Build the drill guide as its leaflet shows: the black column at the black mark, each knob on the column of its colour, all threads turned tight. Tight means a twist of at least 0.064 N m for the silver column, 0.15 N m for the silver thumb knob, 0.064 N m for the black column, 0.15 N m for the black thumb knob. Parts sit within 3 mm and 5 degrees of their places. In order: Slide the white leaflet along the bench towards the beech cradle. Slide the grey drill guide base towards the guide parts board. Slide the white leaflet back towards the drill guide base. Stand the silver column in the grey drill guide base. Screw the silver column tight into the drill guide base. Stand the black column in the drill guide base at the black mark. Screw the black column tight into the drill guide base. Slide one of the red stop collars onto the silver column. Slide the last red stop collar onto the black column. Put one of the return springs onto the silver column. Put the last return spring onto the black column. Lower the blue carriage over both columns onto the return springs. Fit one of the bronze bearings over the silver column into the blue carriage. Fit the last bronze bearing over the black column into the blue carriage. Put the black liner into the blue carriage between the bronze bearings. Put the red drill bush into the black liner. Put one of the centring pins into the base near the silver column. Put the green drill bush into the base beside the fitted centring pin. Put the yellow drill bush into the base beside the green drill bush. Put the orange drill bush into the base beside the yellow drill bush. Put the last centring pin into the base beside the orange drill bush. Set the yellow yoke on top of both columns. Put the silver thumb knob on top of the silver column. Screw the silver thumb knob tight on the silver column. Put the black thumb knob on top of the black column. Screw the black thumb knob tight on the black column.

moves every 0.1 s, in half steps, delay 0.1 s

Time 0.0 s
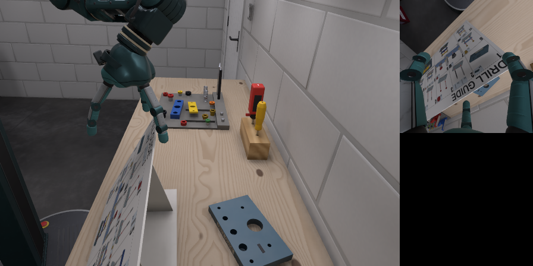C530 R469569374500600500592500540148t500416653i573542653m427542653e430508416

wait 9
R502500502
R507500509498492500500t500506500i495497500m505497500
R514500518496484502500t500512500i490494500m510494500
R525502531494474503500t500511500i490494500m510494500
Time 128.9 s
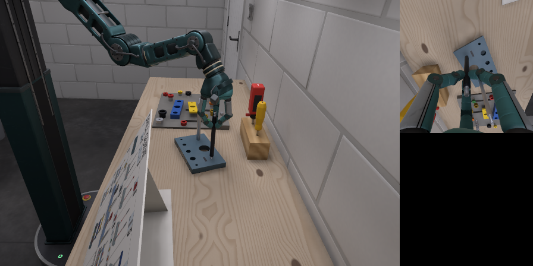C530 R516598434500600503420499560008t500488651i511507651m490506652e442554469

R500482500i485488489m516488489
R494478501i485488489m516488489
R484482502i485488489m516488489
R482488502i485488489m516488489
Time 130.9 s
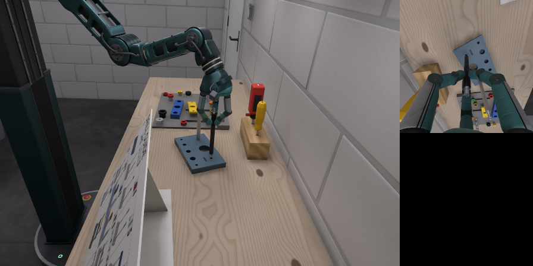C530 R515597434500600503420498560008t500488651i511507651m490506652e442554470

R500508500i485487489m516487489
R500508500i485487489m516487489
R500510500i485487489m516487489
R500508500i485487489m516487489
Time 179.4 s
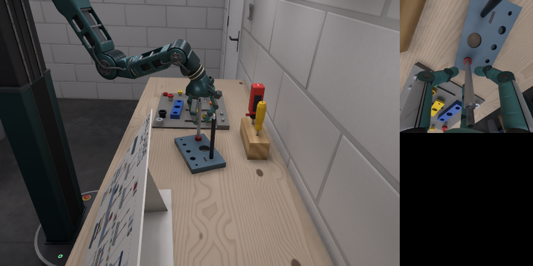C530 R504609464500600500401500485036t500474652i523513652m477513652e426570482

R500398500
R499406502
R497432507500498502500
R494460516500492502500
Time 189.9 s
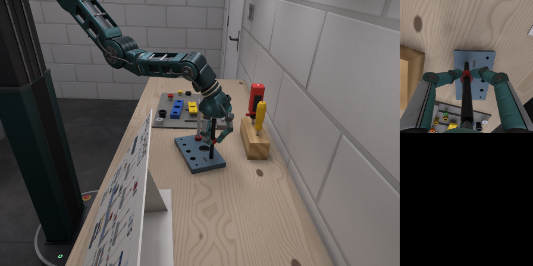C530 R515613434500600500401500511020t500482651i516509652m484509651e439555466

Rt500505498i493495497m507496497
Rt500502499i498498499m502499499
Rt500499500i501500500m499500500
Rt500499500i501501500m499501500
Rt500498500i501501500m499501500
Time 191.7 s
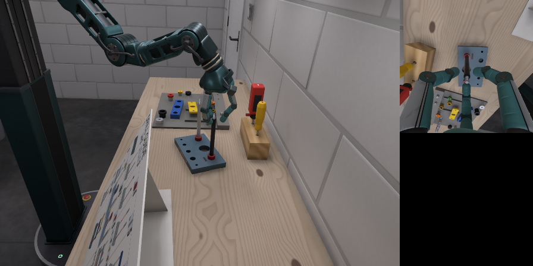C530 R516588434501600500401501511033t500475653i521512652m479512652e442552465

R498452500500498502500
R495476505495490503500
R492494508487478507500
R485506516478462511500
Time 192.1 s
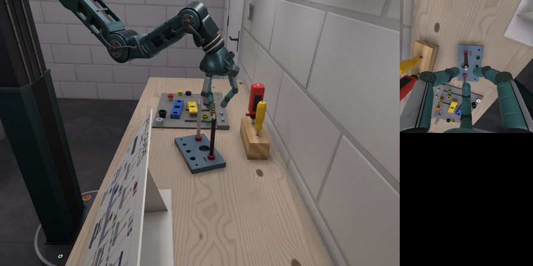C530 R514582435498600495400499503033t500475653i521512652m479512652e444550465

R482510521470448513500
R485512524464438513500
R491508523462434513500
R498504525462432511500
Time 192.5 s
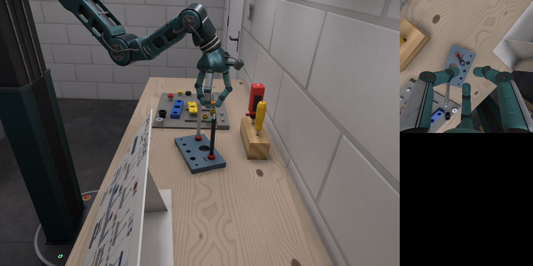C530 R511584438497595468409485463033t500475653i521512652m479512652e442555472

R504502526463432511500
R511500530463432509500
R519496535463430509500
R522496540465428506500
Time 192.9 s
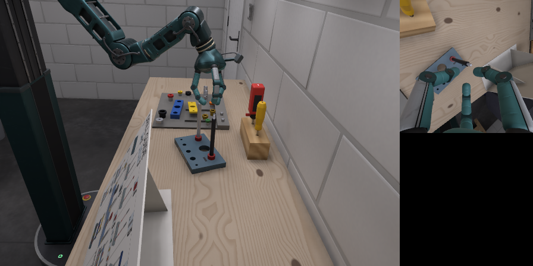C530 R514583444514583446439464429033t500475653i521512652m479512652e439560479

R527494545466428506500
R531494552466430504500
R532492558466430504500
R532492566468428503500
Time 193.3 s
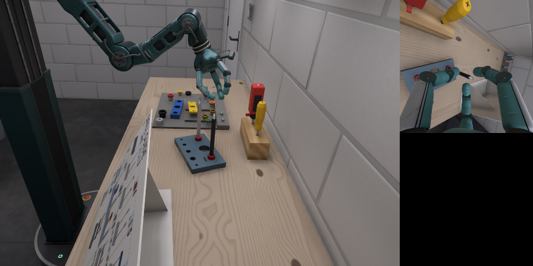C530 R521581455543569441483442420033t500475653i521512652m479512652e436564486

R534492572467426502500
R533494578467428500500
R532494585469428499500
R528496590471428499500
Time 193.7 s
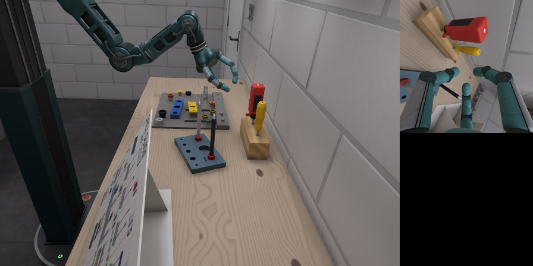C530 R529579473571556458523425438033t500475653i521512652m479512652e434566491

R523498595470426497500
R518500601469426497500
R514502603469426497500
R507504607470426497500
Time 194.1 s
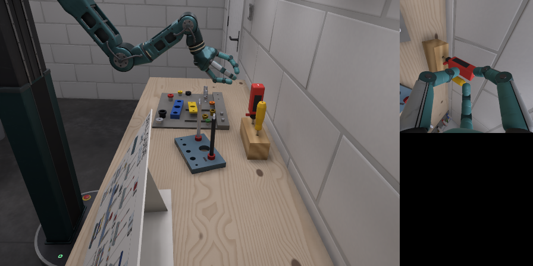C530 R534579495587548490545414477033t500475653i521512652m479512652e433567496

R501506607472426494500
R494508606471426492500
R490512605470426493500
R483514603470426493500
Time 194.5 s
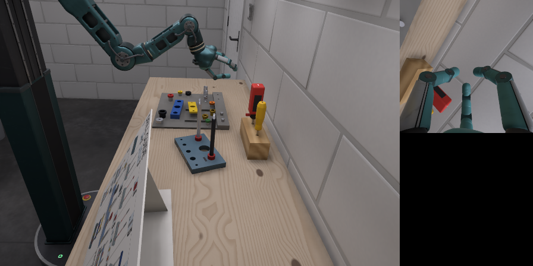C530 R533581520584546528541412522033t500475653i521512652m479512652e432567501

R478516600470428493500
R474518597469428491500
R470520591469426491500
R466522584469426491500
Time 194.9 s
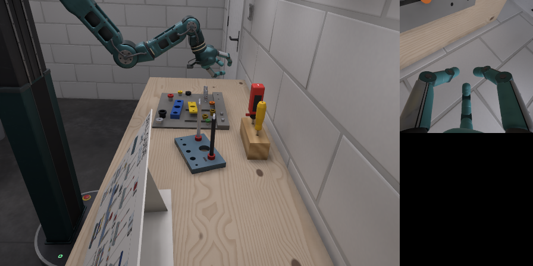C530 R527585542563552558513419558033t500475653i521512652m479512652e433566506

R463526579469428489500
R463528570469428489500
R462530565468428487500
R464530556468430487500
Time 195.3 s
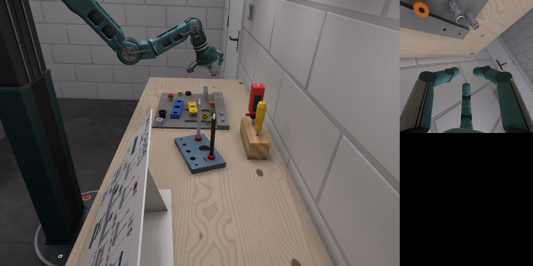C530 R519591556536562570477434571033t500475653i521512652m479512652e434565510

R466532549466430486500
R469532544466430486500
R474532537465430484500
R478532530465430484500
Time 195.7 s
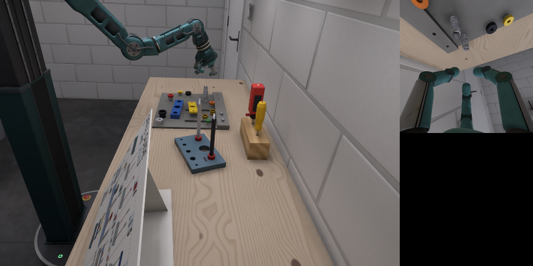C530 R511598566507577563434456561033t500475653i521512652m479512652e436562516

R484530526465432482500
R489530523464432480500
R494528520464434480500
R502526518464434480500
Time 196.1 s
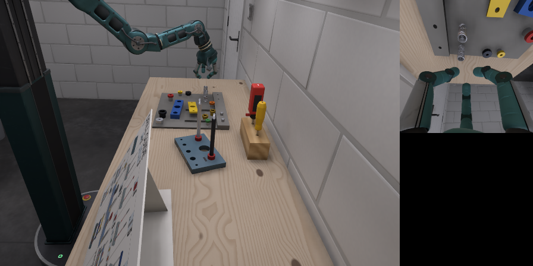C530 R507606572490593536404482522033t500475653i521512652m479512652e438557524

R508522517464434478500
R512520516466440477500
R513520513469448481500
R513518511478462485500
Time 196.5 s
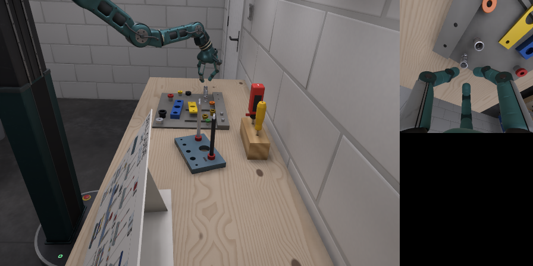C530 R510611574495600507402497480033t500475653i521512652m479512652e440551531

R510516508487476489500
R504510501494488493500
hold
R500500500500500500500
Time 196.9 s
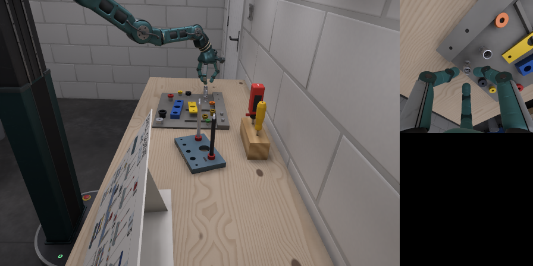C530 R511613575500600500405500468033t500475653i521512652m479512652e440550533

hold
hold
hold
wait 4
R498510499t500502499i499499500m501500500
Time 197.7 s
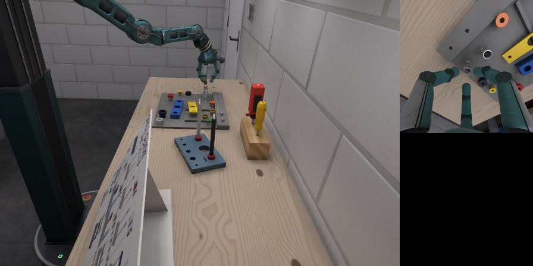C530 R511613575500600500405500469033t500475653i521512652m479512652e440550533

R496522499t500505498i495497498m505497498
R496532499t500501500i499500500m501500500
R498534499t500503499i496498499m504498499
R500528500t500498501i502501501m499501501
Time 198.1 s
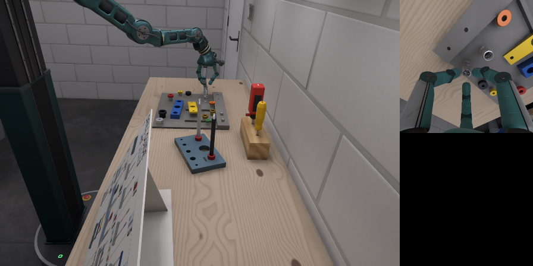C530 R511619575500600500405500469027t500478652i519511651m481511651e440549533

R500518500
R500508500m498501501
hold
hold
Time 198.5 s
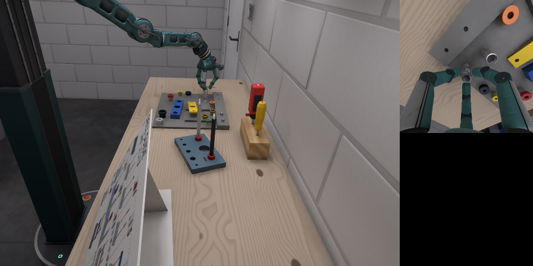C530 R511622575500600500405500469030t500477652i520512652m480511652e441549533

Rt500503500i498499500m502499500
Rt500505500i496498500m504498500
Rt500505500
Rt500505500i496498500m504498500
Rt500505500i496498500m504498500
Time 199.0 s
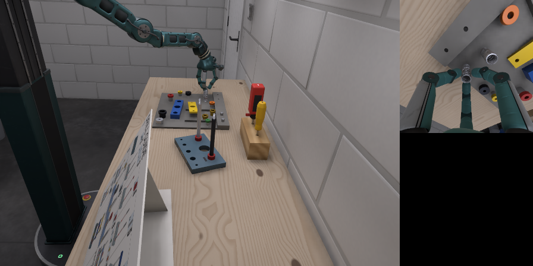C530 R511622575500600500405500469022t500482652i517510652m483510652e441549533

Rt500505500i496498500m504498500
Rt500501500i499500500m501500500
Rt500504497i495497497m505497497
Rt500507496i491495495m509495495
Rt500509495i489494494m511494494
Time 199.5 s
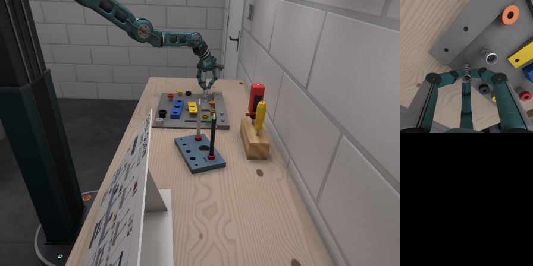C530 R511622575500600500405500469017t500484652i515508652m485508652e441549533

R500498500
R500488500
R500474500t500508497
R500460498
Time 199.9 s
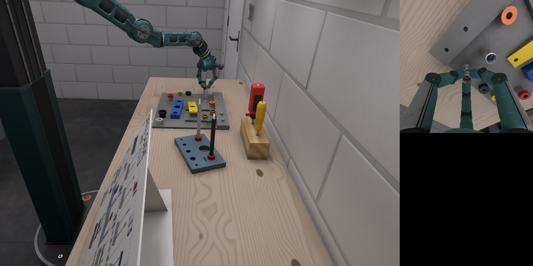C530 R511620575500600500405500469016t500485652i514508652m486508652e440549533

R499448494500502500500
R499436478500506500500
R498426455500514500500
R494434421500524502500
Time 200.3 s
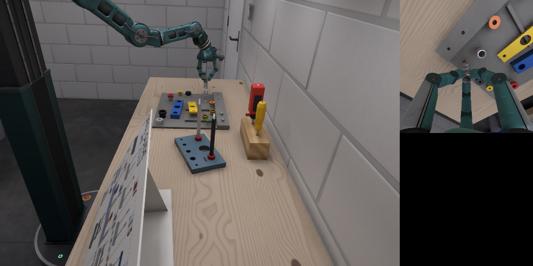C530 R510606570501600500404501474016t500485652i514508652m486508652e437554529

R491448393500532502500
R488458380500536502500
R489460377498538500500
R489462377498538500500
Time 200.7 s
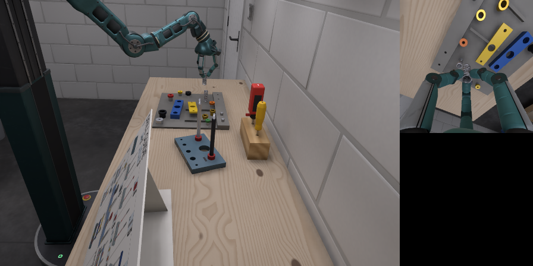C530 R508596546501600501400501499016t500485652i514508652m486508652e434562519

R489462377499538502500
R492462379499538502500
R493462376499538502500
R493462376499538502500
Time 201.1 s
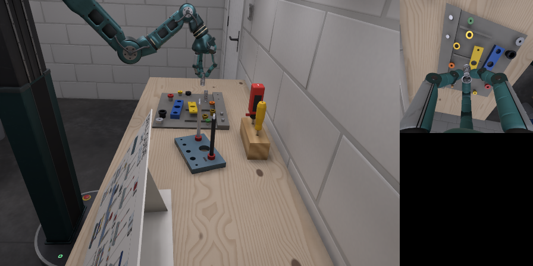C530 R506588523501600501403501523016t500485652i514508652m486508652e434564511

R493460376498538500500
R495460376498540500500
R496460378498540500500
R498460377498538500500
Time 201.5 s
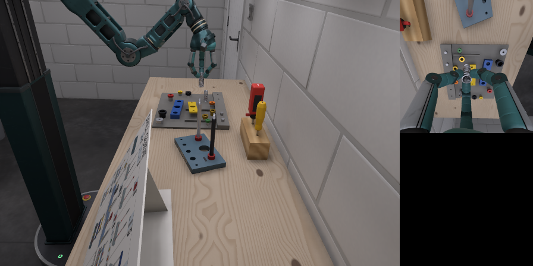C530 R505580496501600501413500550016t500485652i514508652m486508652e437564501

R498460379499538502500
R498464387499536502500
R498468404500532500500
R497474429500524500500
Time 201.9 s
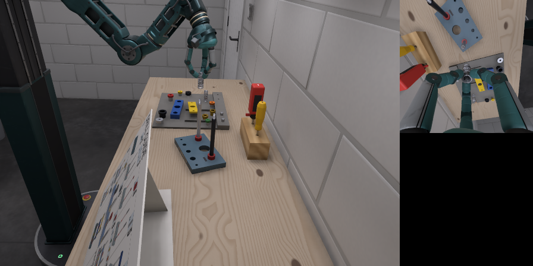C530 R504571469501600501432500574016t500485652i514508652m486508652e443558488

R497484453498516500500
R501492477
R501498496498502500500
hold
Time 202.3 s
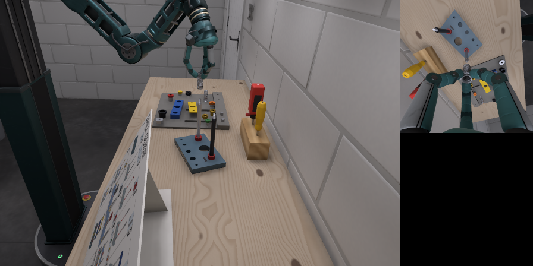C530 R504569463500600500438500578016t500485652i514508652m486508652e445556485

hold
R500500500
hold
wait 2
R500512500
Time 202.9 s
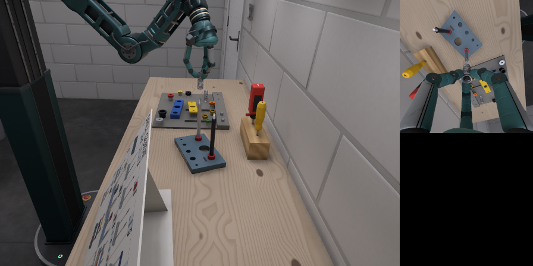C530 R504569463500600500438500578016t500485652i514508652m486508652e445556485

R500524500
R500530500
R500532500
R500534500
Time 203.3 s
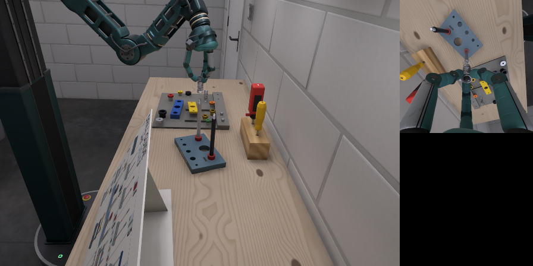C530 R504573463500600500438500578016t500485652i514508652m486508652e443558485

R500536500
R500534500
R500536500
R500544500
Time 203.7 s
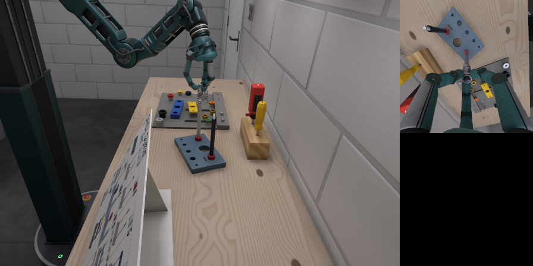C530 R504581463500600500438500578016t500485652i514508652m486508652e440561486

R500552500
R500558500
R500560500
R498560500
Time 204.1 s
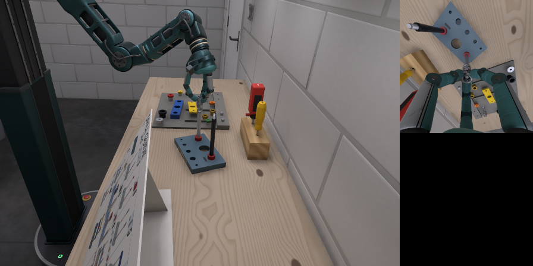C530 R504592463500600500438500578016t500485652i514508652m486508652e435564486

R498560500
R500558500
R500558500
R500550500
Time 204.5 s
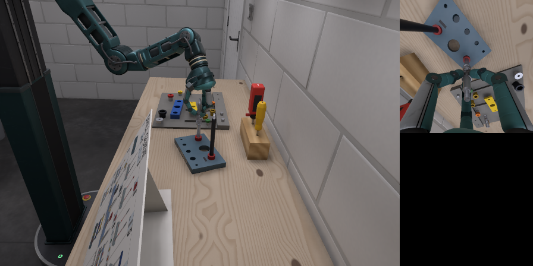C530 R504606463500600500438500578016t500485652i514508652m486508652e430568487

R500538500
R500520500
R500506500
hold
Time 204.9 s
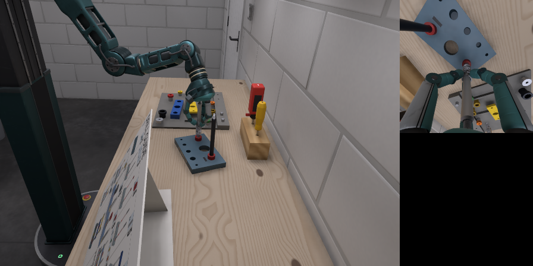C530 R504613463500600500438500578016t500485652i514508652m486508652e429569488

hold
Rt500506497i493496496m508496496
Rt500502499i497499499m503498499
Rt500499500i501500500m499500500
Rt500499500i501501500m499501500
Rt500498500i502501500m498501500
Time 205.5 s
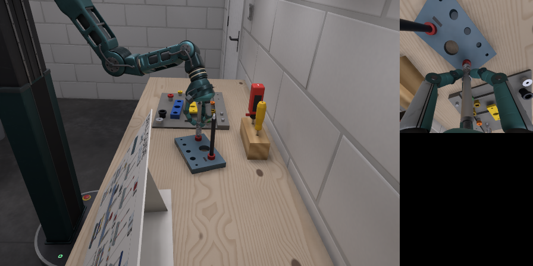C530 R504613463500600500438500578018t500483653i516509652m485509652e429569488

Rt500498500i502501500m498501500
Rt500495500i504502500m496502500
Rt500495500
hold
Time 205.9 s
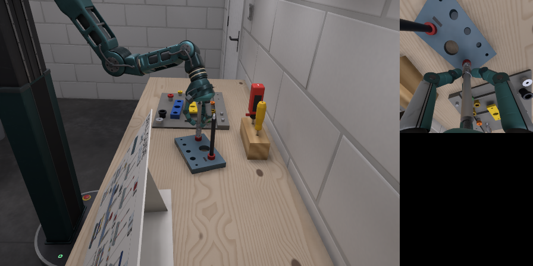C530 R504613463500600500438500578025t500480653i518511652m482510652e429569488

hold
R500496500
R500484500
R500466500
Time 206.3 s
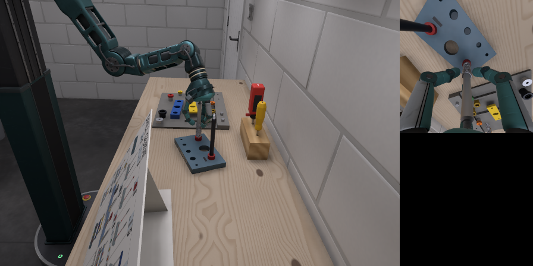C530 R504613463500600500438500578029t500477653i520512652m480511652e429569488

R500436500
R500412500
R500404500
R500408500
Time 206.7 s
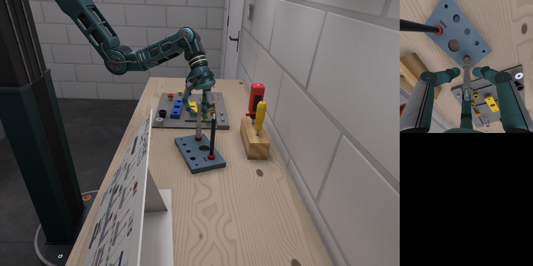C530 R504600463501600500438501578030t500477653i520512652m480511652e432567487

R500428502
R500456510500498502500
R503486528500490502500
R506508550500482500500
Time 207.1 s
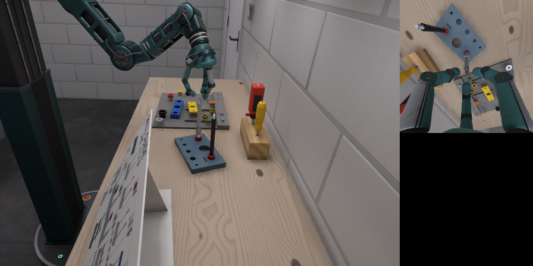C530 R504584464500600500437500578030t500477653i520512652m480511652e438563487

R508522578502474500500
R511530600502466500500
R512534612500462500500
R513534616500460500500
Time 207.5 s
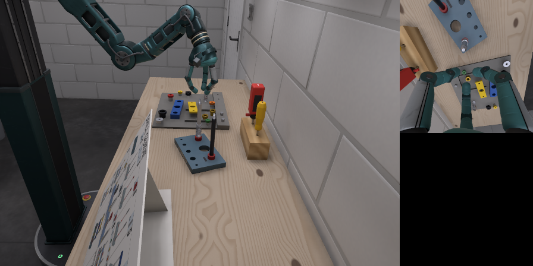C530 R506588479500600501424500565030t500477653i520512652m480511652e436565493

R512536619502458500500
R512536619502460500500
R510536619502460500500
R509534617502460500500
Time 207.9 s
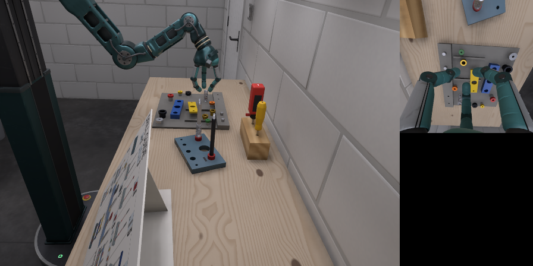C530 R508596505500600500408500539030t500477653i520512652m480511652e433566503

R507534617502460500500
R507536617501462498500
R507538617500462498500
R505538616500462500500
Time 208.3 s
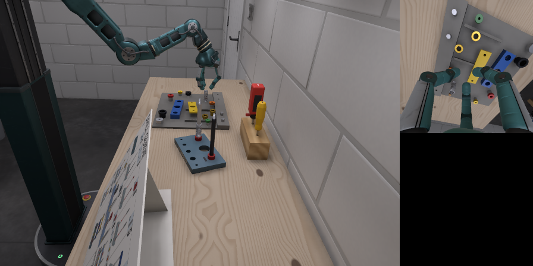C530 R510605534500600500400500506030t500477653i520512652m480511652e433564514

R505534608502466500500
R504530594501470498500
R502520569501476498500
R500512545502486500500
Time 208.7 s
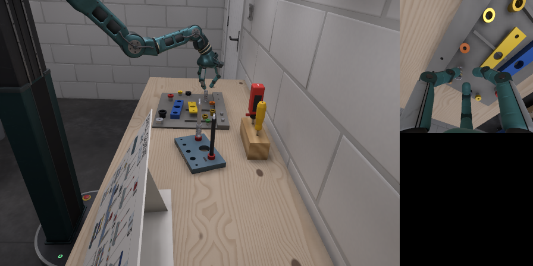C530 R511612556499600500402499481030t500477653i520512652m480511652e436559523

R501506520502494500500
hold
R501500498
hold
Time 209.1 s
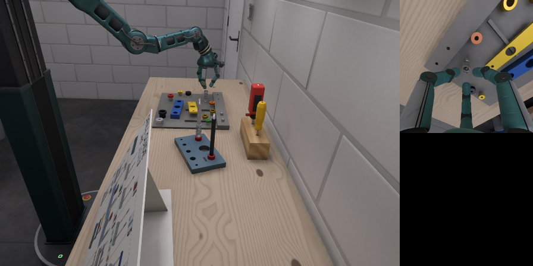C530 R511613560500600500403500477030t500477653i520512652m480511652e436558524

hold
hold
hold
R500510500
R500522500
